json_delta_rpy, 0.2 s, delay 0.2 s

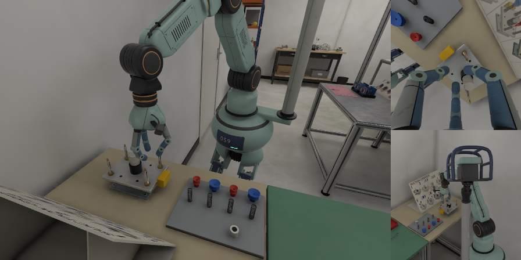R 529 -62 149, 1 -1 -100, 56 -83 1, 33, tips 0 -23 147, 22 13 146, -22 12 146. Base. Camera 839 289 469, -74 -47 -48, -55 84 2

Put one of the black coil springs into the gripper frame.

{"arm": {"position": {"x": -2.7, "y": 22.6, "z": -5.9}, "rotation": {"roll": -0.2, "pitch": 0.0, "yaw": 21.8}, "grip": 0.16, "thumb": {"thumb_x": 0.0, "thumb_y": 5.3, "thumb_z": -2.0}, "index": {"index_x": -4.4, "index_y": -2.7, "index_z": -2.0}, "middle": {"middle_x": 3.8, "middle_y": -2.2, "middle_z": -2.5}}}
